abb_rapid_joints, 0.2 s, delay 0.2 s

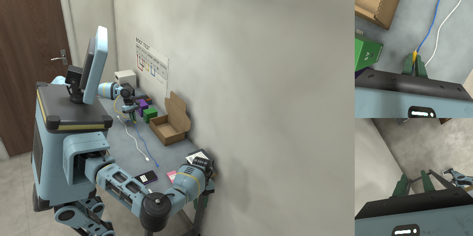R joints 95 74 -86 102 75 -95 134, 421 -502 966, -7 -26 -96, -96 27 0, 36. L joints 60 64 -51 108 85 -76 -43, 440 305 915, 7 -34 -94, -98 -20 0, 9. Torso joints 479. Base. Camera -75 -969 1907, 47 67 -57, 85 -52 7
T_ROB_R: MoveAbsJ [95.4,74.3,-85.6,102.0,74.5,-95.1,133.5], vmax, fine, tool0;
T_ROB_R: g_MoveTo 36.5;
T_ROB_L: MoveAbsJ [59.9,64.0,-51.0,108.3,84.6,-76.1,-42.7], vmax, fine, tool0;
T_ROB_L: g_MoveTo 9.2;
Set_torso [478.6];
Set_base [0.0,0.0,0.0];

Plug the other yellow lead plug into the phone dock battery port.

T_ROB_L: MoveAbsJ [55.0,76.0,-46.0,105.2,89.6,-69.2,-34.9], vmax, fine, tool0;
T_ROB_L: g_MoveTo 0.0;
